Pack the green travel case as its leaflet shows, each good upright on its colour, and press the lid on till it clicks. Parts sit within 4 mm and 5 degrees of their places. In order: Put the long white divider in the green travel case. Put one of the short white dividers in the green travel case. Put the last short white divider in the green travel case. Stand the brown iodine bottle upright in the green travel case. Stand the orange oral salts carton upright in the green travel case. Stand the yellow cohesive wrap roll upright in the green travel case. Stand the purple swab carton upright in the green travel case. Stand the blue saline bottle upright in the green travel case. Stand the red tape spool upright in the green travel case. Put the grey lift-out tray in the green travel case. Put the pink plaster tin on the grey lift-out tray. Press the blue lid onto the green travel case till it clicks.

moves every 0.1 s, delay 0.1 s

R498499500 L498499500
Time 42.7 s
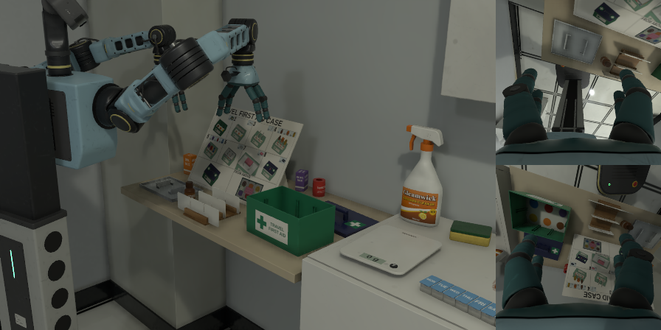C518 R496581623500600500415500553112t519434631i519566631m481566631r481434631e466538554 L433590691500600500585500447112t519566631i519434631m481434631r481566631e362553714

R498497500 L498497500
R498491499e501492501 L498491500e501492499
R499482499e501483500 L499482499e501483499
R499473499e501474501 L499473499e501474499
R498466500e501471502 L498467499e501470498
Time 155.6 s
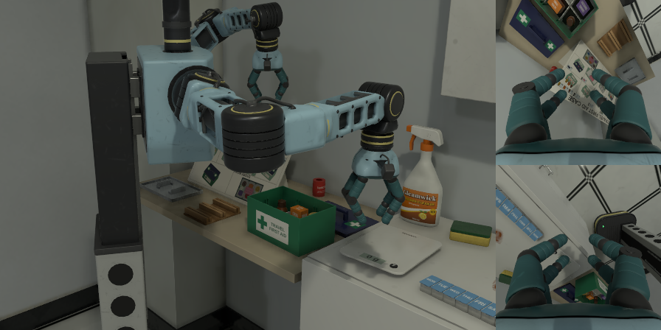C518 R560602497500600500400500494029t519477631i519523631m481523631r481477631e501551448 L514571637504598519400504501037t518527631i519473631m481474631r481527631e472528688

L482515579496473493500
L482515579496473493500
L483515580496471494500
L484514581496470494500
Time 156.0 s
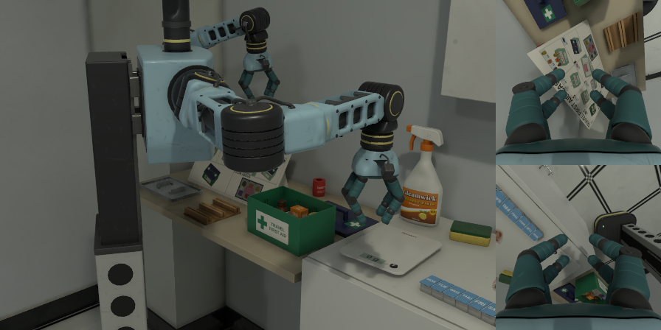C518 R560602497500600500400500494029t519477631i519523631m481523631r481477631e501551448 L508576664508599514405512470037t518527631i519473631m481474631r481527631e446545695

L486514582495469494500
L487513582495468494500
L487513582494467494500
L487513582494466495500e483512493
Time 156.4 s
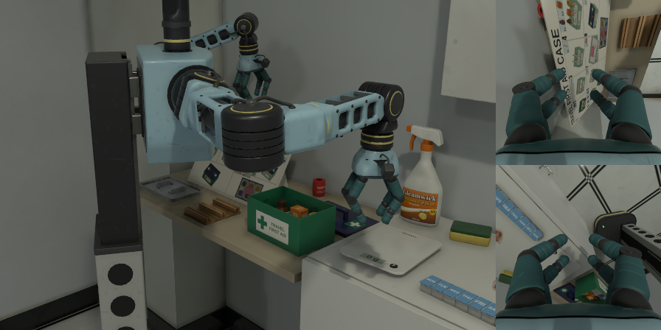C518 R560602497500600500400500494029t519477631i519523631m481523631r481477631e502551448 L504581691510599510423514438037t518527631i519473631m481474631r481527631e429555692

L488513582494466495500
L488513582494466495500
L488513582493467496500
L488514581493467496500
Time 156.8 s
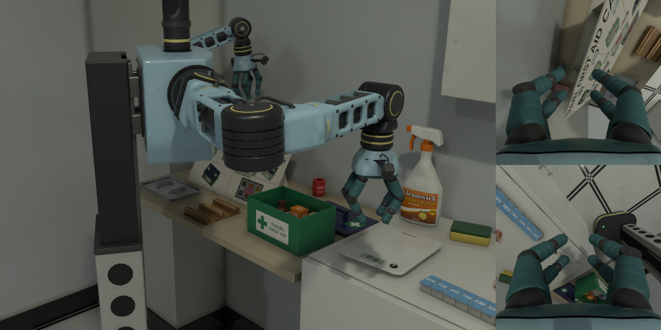C518 R560602497500600500400500494029t519477631i519523631m481523631r481477631e502551448 L500585718513599504453510412037t518527631i519473631m481474631r481527631e425557690

L489518575494469497500
L490525566495473497500
L493538550498480499500
L495552534500487500500
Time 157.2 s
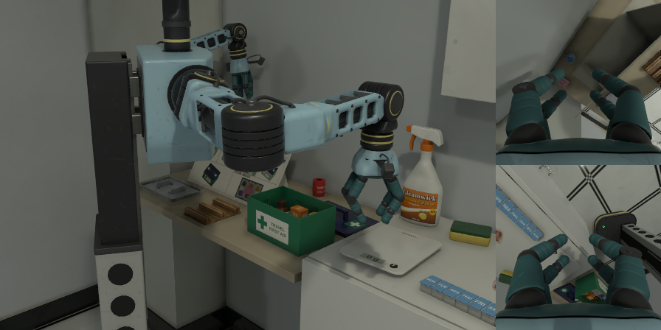C518 R560602497500600499400500494029t519477631i519523631m481523631r481477631e502551448 L497592742516599500485502401037t518527631i519473631m481474631r481527631e431554693

L498565517e506505500
L498574506503498501500
L499578501
L498577500
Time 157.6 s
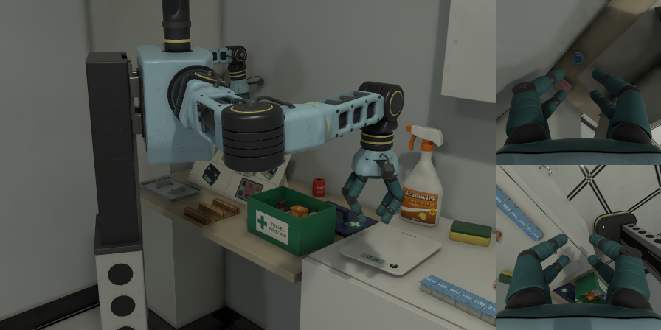C518 R560602497500600499400500494029t519477631i519523631m481523631r481477631e502551448 L496613748515599501493502400037t518527631i519473631m481474631r481527631e434554694

L496566500502499500500
L495551501
L495531501
hold
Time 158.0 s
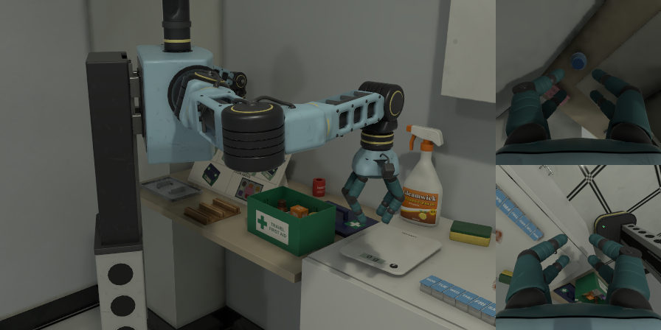C518 R560602497500600499400500494029t519477631i519523631m481523631r481477631e502551448 L496635749514599502494503400037t518527631i519473631m481474631r481527631e438554694

hold
hold
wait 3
L500499499
L500499498
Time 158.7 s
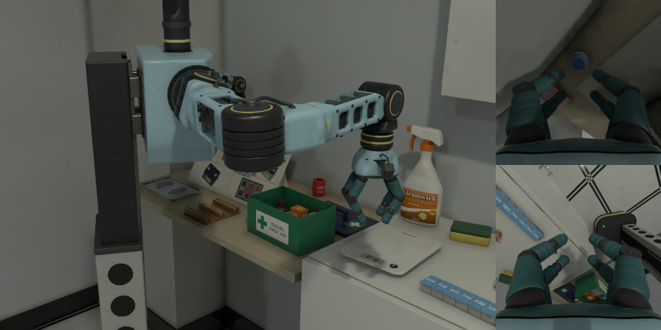C518 R560602497500600499400500494029t519477631i519523631m481523631r481477631e502551448 L495637749514599503494504400037t518527631i519473631m481474631r481527631e439554695

L500499497
L500499498
hold
hold
hold
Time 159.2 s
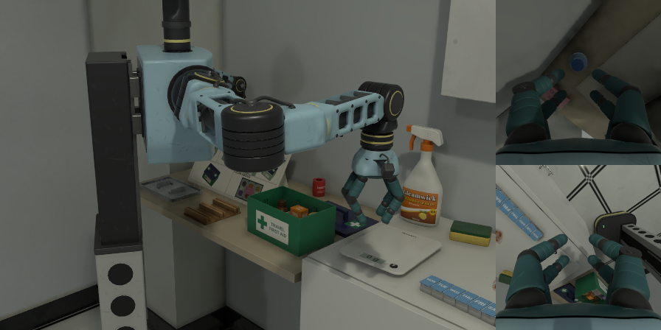C518 R560602497500600499400500494029t519477631i519523631m481523631r481477631e502551448 L495637748514599503494504400037t518527631i519473631m481474631r481527631e439554695

L502507501499500500500
L504515502
L504524502
L501527501
L499520500
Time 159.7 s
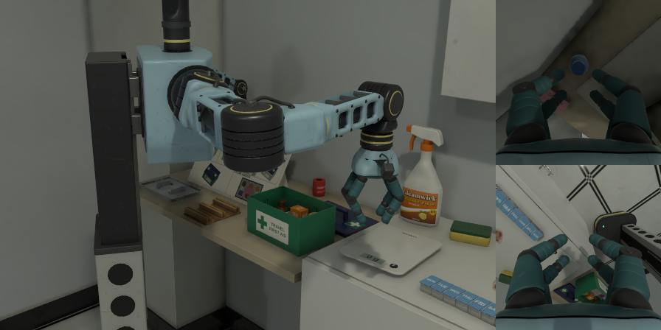C518 R560602497500600499400500494029t519477631i519523631m481523631r481477631e502551448 L497641749514599502494503400037t518527631i519473631m481474631r481527631e443554695

hold
hold
L499500499
hold
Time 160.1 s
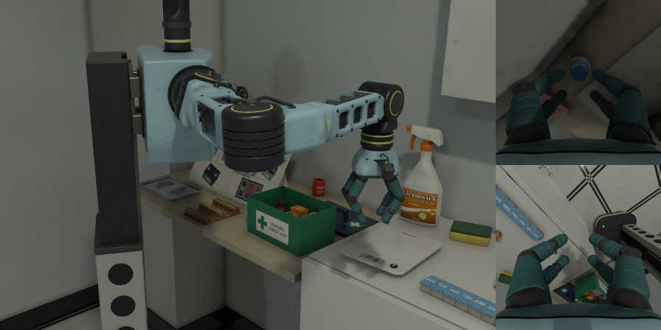C518 R560602497500600499400500494029t519477631i519523631m481523631r481477631e502551448 L497647749514599502494503400037t518527631i519473631m481474631r481527631e447555696

hold
hold
Lt500487500i500512500m500512500r500488500
L500499499
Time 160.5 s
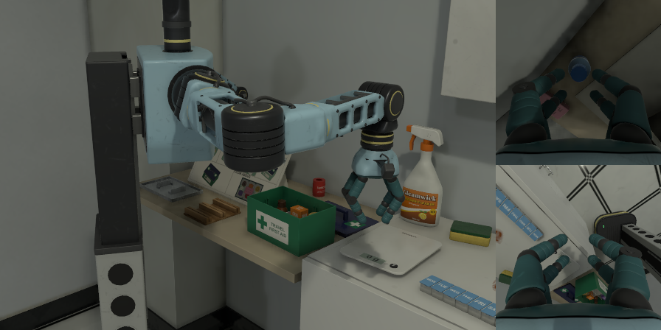C518 R560602497500600499400500494029t519477631i519523631m481523631r481477631e502551448 L497647749514599502494503400037t518526631i519473631m481474631r481527631e447555696

Lt500487500i500512500m500513500r500488500
Lt500496500i500502500m500506500r500494500
Lt500500499i500500499m500505500r500495500
Lt500486494i500520492m500516493r500484493
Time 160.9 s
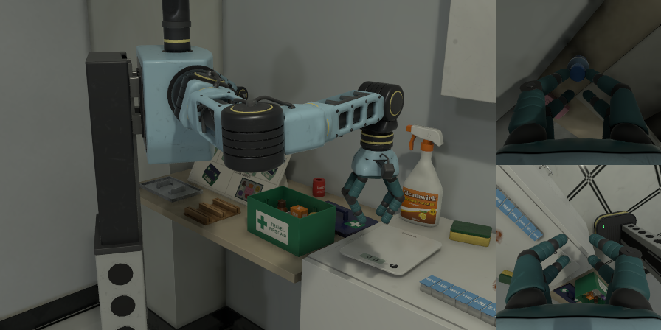C518 R560602497500600499400500494029t519477631i519523631m481523631r481477631e502551448 L497647749514599502494503400020t518516632i519480632m481486631r481514631e447555696

Lt500476488i500536481m500531481r500470482
Lt500468481i500546468m500538469r500462470
L499491499m500532473r500468474
L499477499i500545467
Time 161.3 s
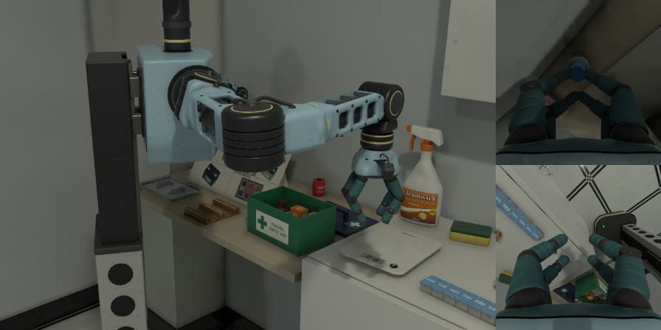C518 R560602497500600499400500494029t519477631i519523631m481523631r481477631e502551448 L497647749514599502494503400016t518514631i519482631m481496628r481505628e447555696

L499457499500501499500r500468474
L499438499499501497500i500546467
L498426498498502497500
L497419498498501497500
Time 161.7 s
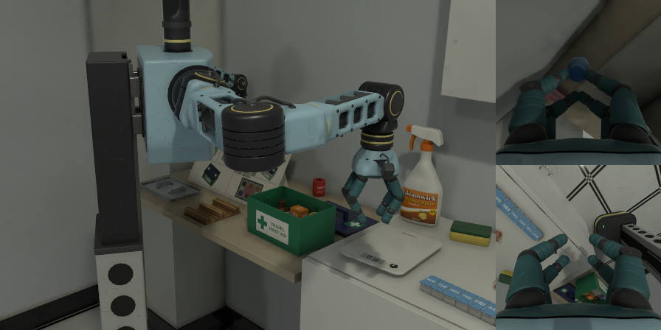C518 R560602497500600499400500494029t519477631i519523631m481523631r481477631e502551448 L497632749516599502493503400016t518514630i519482631m481496628r481505627e440554695

L496418498498502497500
L495417499
L494418499499502498500
L493419498
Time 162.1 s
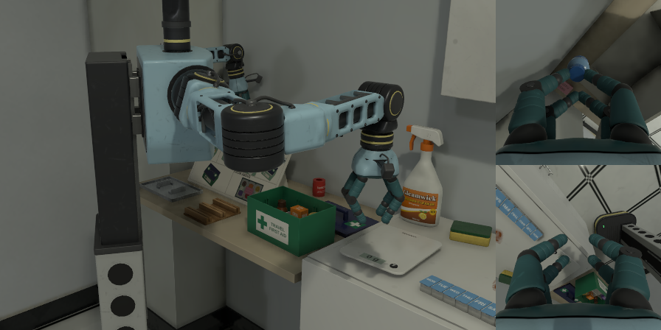C518 R560602497500600499400500494029t519477631i519523631m481523631r481477631e502551448 L496605749519598500491502400016t518514630i519482631m481496628r481505627e433554693

L493424491500503498500
L495434480501506499500
L497450464501510499500
L499468448502515500500
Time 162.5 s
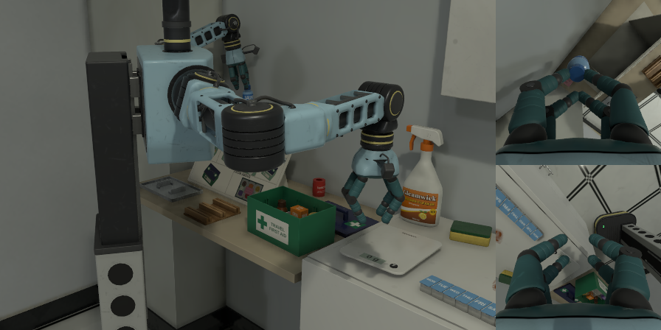C518 R560602497500600499400500494029t519477631i519523631m481523631r481477631e502551448 L494581745522598500487503401016t518514630i519482631m481496628r481505627e432552693

L501482433502519501500
L502492424502521501500e475513490
L503497418502522501500e480513491
L503499417502523501500e480507491
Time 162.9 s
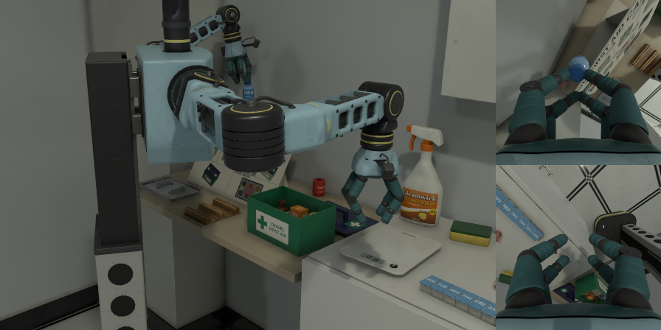C518 R560602497500600499400500494029t519477631i519523631m481523631r481477631e502551448 L495575724521598500467507406016t518514630i519482631m481496628r481505627e425554691

L504500416502524501500e486502493
L505499416501524501500e491498496
L508498417500522501500e502498501
L512497418499521502500e516495508
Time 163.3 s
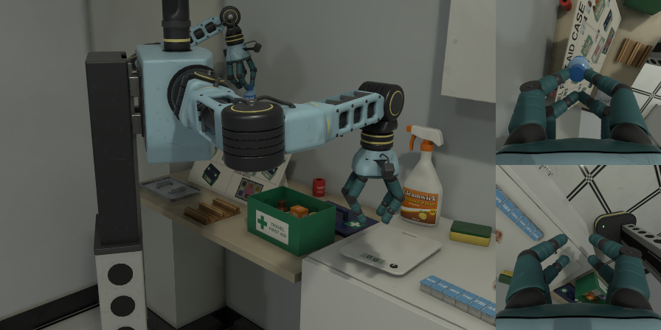C518 R560602497500600499400500494029t519477631i519523631m481523631r481477631e502551448 L497574697520598499444510418016t518514630i519482631m481496628r481505627e419556688

L517495420498520504500e529488514
L522493421498519505500
L525492421497518505500
L526491421497517505500
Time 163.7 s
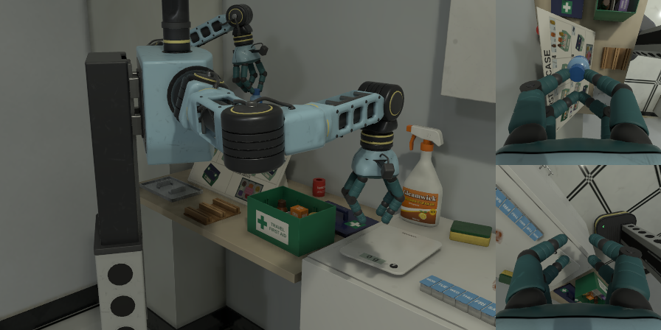C518 R560602497500600499400500494029t519477631i519523631m481523631r481477631e502551448 L504572670515599495427508432016t518514630i519482631m481496628r481505627e427553692

L526491421497517505500e570470508
L526491421497517505500
L526491422497517505500
L527491422496517505500
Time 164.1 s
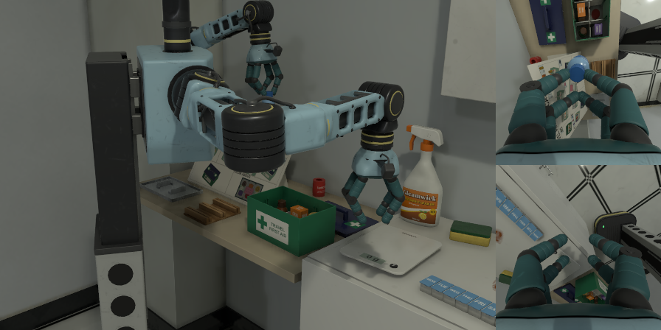C518 R560602497500600499400500494029t519477631i519523631m481523631r481477631e502551448 L513570644508599492415502447016t518514630i519482631m481496628r481505627e451543695

L527491421495517504500e577470473
L527491421495517504500e573472465
L526492422495516504500
L524494424495516503500
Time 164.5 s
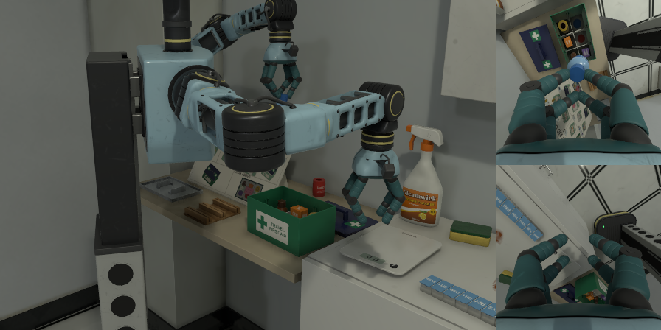C518 R560603497500600499400500494029t519477631i519523631m481523631r481477631e502551448 L523567619500599488407495465016t518514630i519482631m481496628r481505627e477532688

L521503431495514503500
L516516441495512502500
L510535456496508501500
L503554471
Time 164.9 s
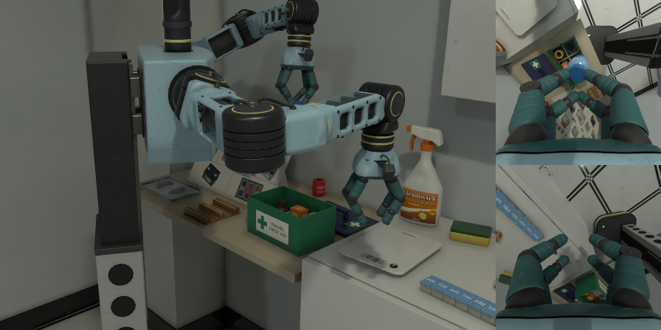C518 R560603496500600499400500494029t519477631i519523631m481523631r481477631e501551448 L531569596493599484403490480016t518514630i519482631m481496628r481505627e497528673

L498569483t500471483i500546466m500532474
L495577490498500499500
L497579495499495499500
L502578499500489500500
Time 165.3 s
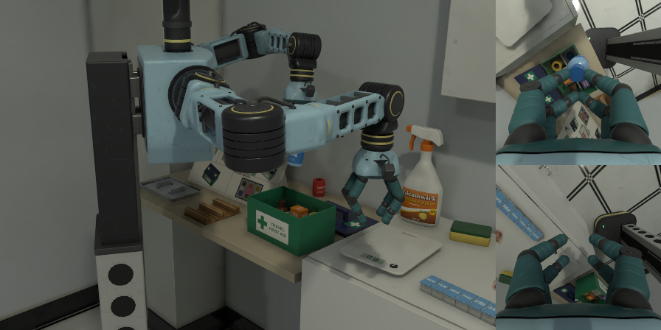C518 R560603497500600500400500494029t519477631i519523631m481523631r481477631e501551448 L531591590493598483402490482016t518514630i519482631m481496628r481505627e503537669

L507570502501484501500
L509558505501483502500
L508539505500486501500e502513498
Re501500500 L504521504e501506499
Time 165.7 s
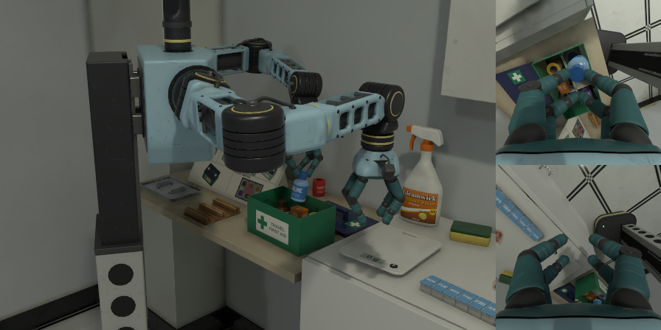C518 R560603497500600500400500494029t519477631i519523631m481523631r481477631e501551447 L534614591494598484407489466016t518514630i519482631m481496628r481505627e505547669

L501508502
hold
hold
hold
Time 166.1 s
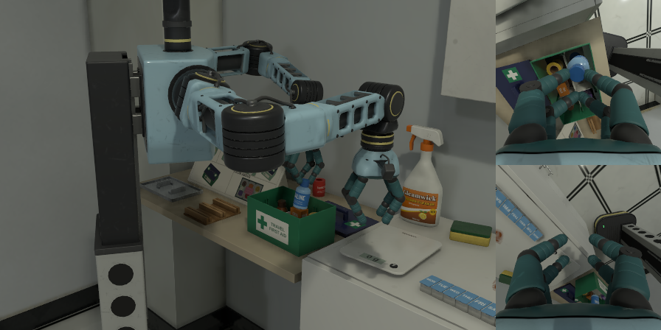C518 R560603497500600500400500494029t519477631i519523631m481523631r481477631e501551447 L535617591495598483408489461016t518514630i519482631m481496628r481505627e505549669

hold
hold
L498499501
L498499502
Lt500471484i500546465
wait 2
